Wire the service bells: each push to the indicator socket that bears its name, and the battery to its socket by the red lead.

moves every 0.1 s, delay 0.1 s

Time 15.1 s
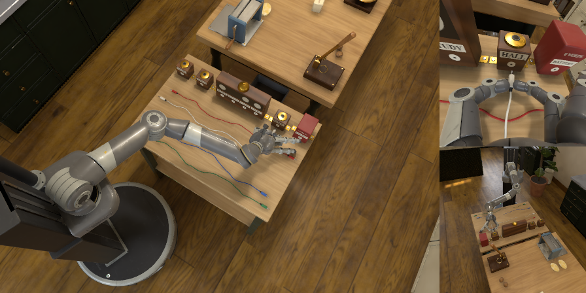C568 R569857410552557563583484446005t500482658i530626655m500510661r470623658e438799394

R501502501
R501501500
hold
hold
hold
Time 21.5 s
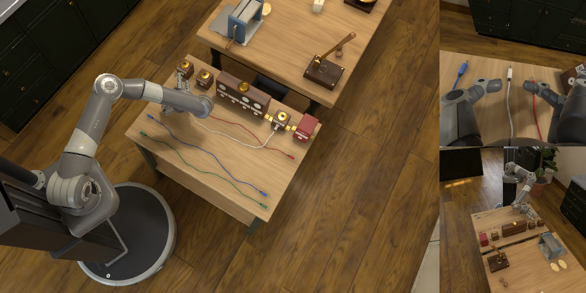C568 R442855458436559549551485585038t500468658i530625657m500530660r470625657e398770418

R493503504
R488508506m500495500
R485513508t500503500m500495500
R486516507t500503500m500495500
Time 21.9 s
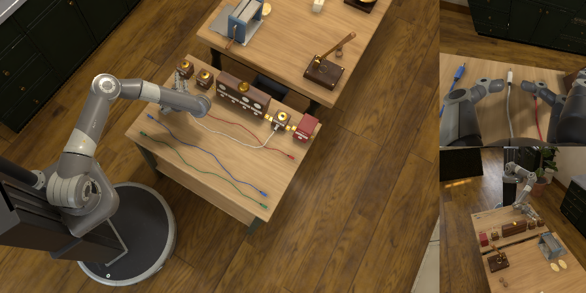C568 R437859460436559549551485585028t500473658i530625657m500524660r470625657e394772419

R490516505m500495500e491515502
R495512502t500503500m500495500e495512502
R498506501t500504500m500495500e498507500
Rt500504500m500495500
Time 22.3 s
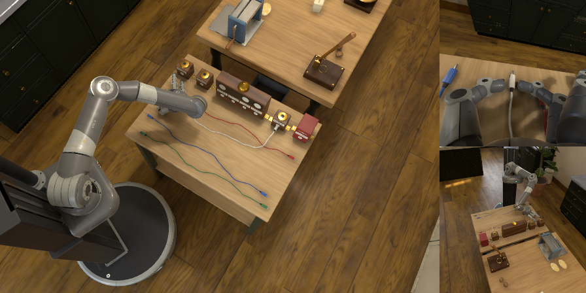C568 R435864462436559549551485585019t500475658i530625657m500518660r470625657e392777419

Rt500504500m500495500
Rt500505500m500495500
Rm500495500
Rt500505500m500495500
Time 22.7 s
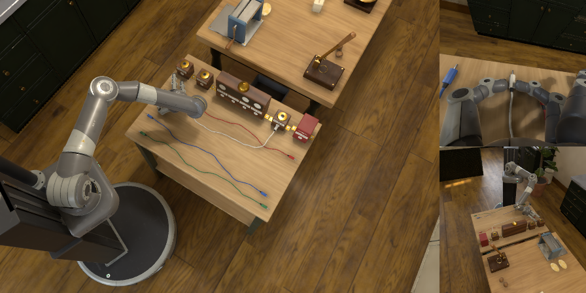C568 R435864462436559549551486585011t500479658i530625657m500513660r470625657e392777419

R501502500501500500500t500505500m500495500
Rt500505500m500500499
Rt500503498i500499501m500494496r500499501
Rt500509494i500496503m500483489r500494505
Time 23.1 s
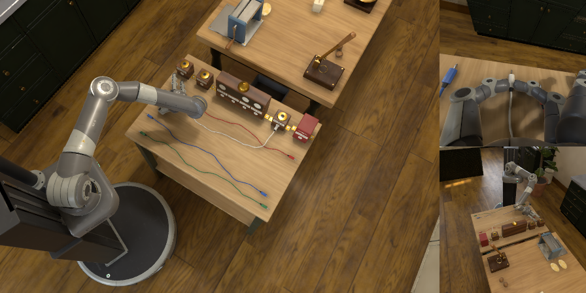C568 R435864462436559549552485584005t500483659i530625657m500511661r470624657e392777419

Rt500514490i500493506m500474482r500493506
Rt500517489i500492506m500472480r500493506
Rt500518488i500492506m500471479r500492506
Ri500492506r500492506
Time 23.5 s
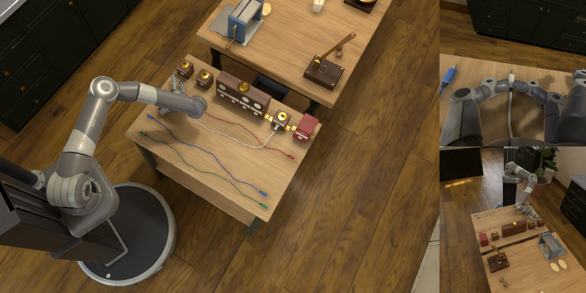C568 R435864462436559550552485584005t500482658i530617663m500510661r470620661e392777419

Ri500492505r500492506
Ri500508494r500507494
Ri500515488r500512489
Ri500514489r500514487
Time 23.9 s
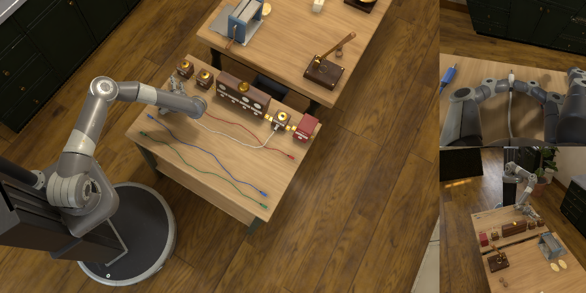C568 R435864462437559550552484584005t500482659i530615665m500510661r470620661e392777419

Ri500507494r500509492
Rr500500501
Rr500495505
hold
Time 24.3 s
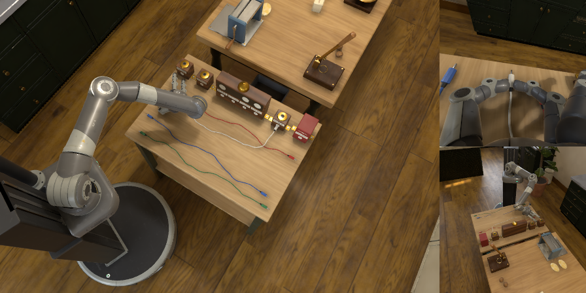C568 R435864462436559550551485584005t500482658i530626656m500510661r470630652e392777419

hold
hold
hold
R499497498
R500492496500502500500
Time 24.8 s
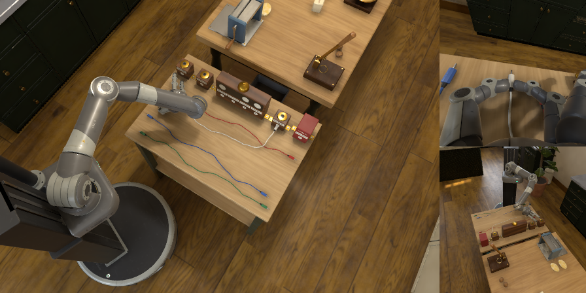C568 R435864462436559549551485584005t500482658i530626656m500510661r470623658e392777419

R504484492500507500500
R510478488500511500500
R517478487500515500500e494488500
R522483487500517500500e492498501
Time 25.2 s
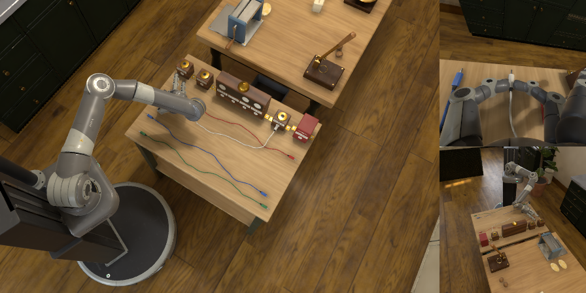C568 R437858459442559555560485579005t500482659i530626656m500510661r470623658e389771419

R526487488500518500500
R528490489500518500500
R528494489500519500500
R529494491500519500500e494515501
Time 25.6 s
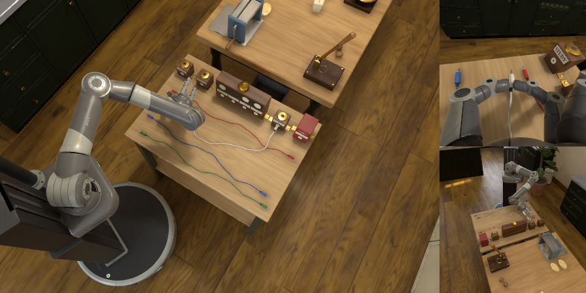C568 R448851453459560569579485560005t500482659i530626656m500510661r470623658e387771420

R529496492500518500500
R529498493500519500500
R530499493500519500500
R530499494500519499500
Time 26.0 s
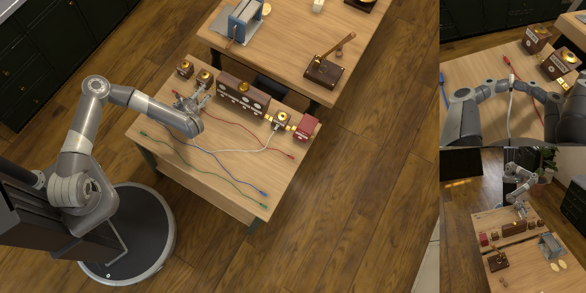C568 R464849449483560578594486532005t500482659i530626656m500510661r470623658e384779420

R530500495500519499500e491514500
R529502496500519499500e491511500
R530503497500520499500e492506500
R531504498500520499500e493503500
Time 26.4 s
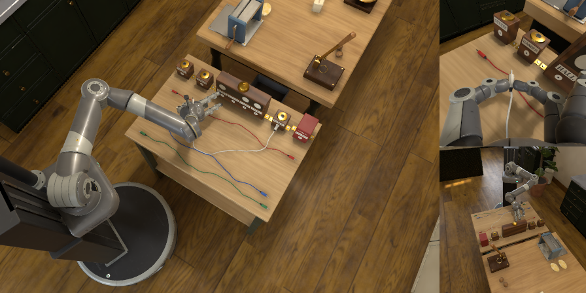C568 R478850447505560580599485504005t500482659i530626656m500510661r470623658e382784420

R530505500500520499500e493501500
R529506502500520499500e493499500
R528508505500519499500e491497501
R527509507499519499500e490496501
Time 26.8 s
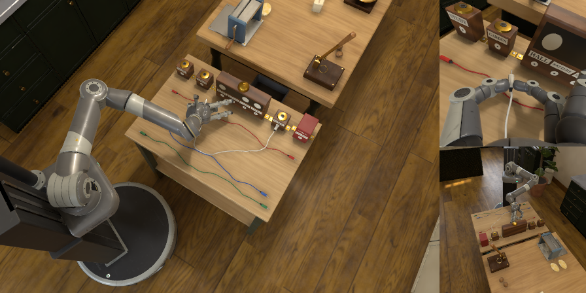C568 R490851447525560576597486479005t500482659i530626656m500510661r470623658e381784420

R523509509499520499500e487497500
R516508510499519499500
R509508509499514499500
R506507508500509499500
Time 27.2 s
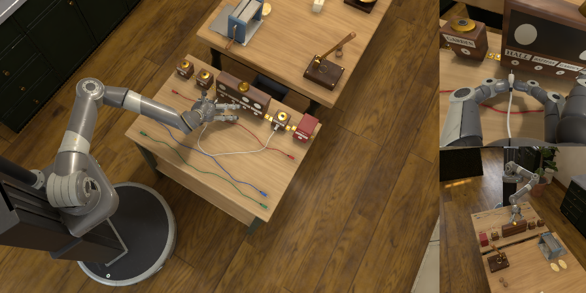C568 R501855450545560566587485453005t500482659i530626656m500510661r470623658e377782420

R503504505500505499500
R500502503
hold
hold
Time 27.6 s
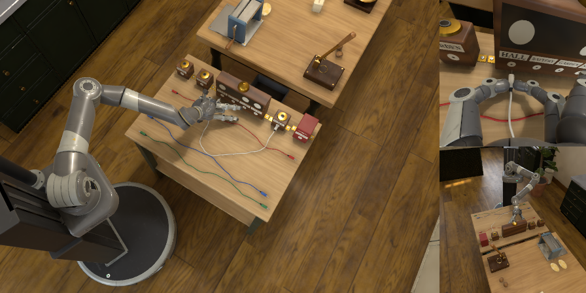C568 R503857452551560561583485446005t500482659i530626656m500510661r470623658e375781420

hold
R502500502499499500500
R504500504499497501500
R504500505
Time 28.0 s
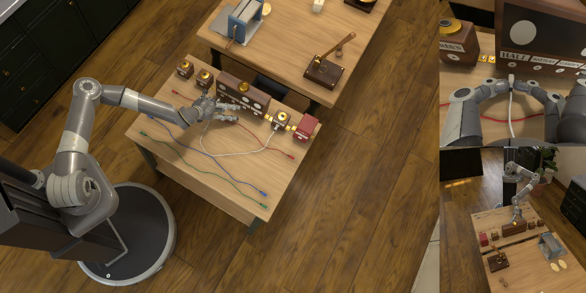C568 R503857453551561561583484447005t500482659i530626656m500510661r470623658e377781420

R504500505
R503500505
R504500506
R504499507
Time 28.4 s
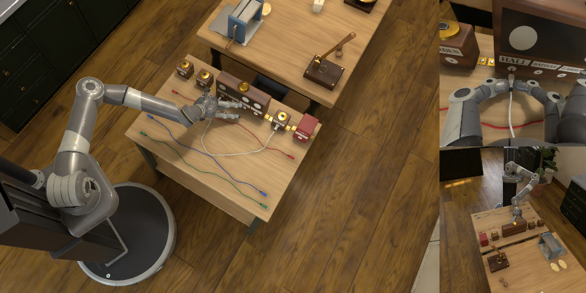C568 R504857455549561562584485448005t500482659i530626656m500510661r470623658e378781420

R504499508
R504499510
R504499510
R505498510
